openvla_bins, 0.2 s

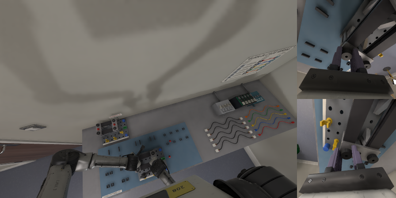R 55 479 736, 0 43 90, -68 -67 32, 28. L -99 454 747, 0 43 90, 68 66 -32, 25. Base. Camera 1011, 0 -43 -90

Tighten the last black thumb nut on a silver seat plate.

128 128 128 128 107 85 108 129 128 128 128 106 84 108 128 128 128
